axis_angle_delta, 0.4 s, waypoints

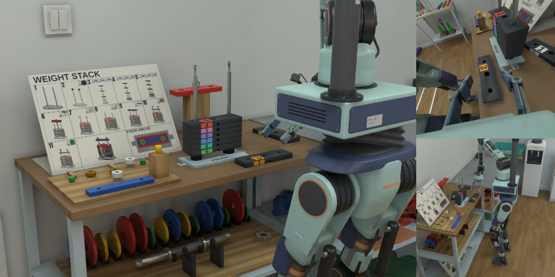R 337 -60 65, 2 80 -60, 100 -3 0, 75. Base. Camera -852 1012 502, 79 -55 -27, -57 -82 0

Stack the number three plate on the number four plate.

position: 0.0 3.5 -5.0; rotation: -0.64 -0.04 -0.77 0.5
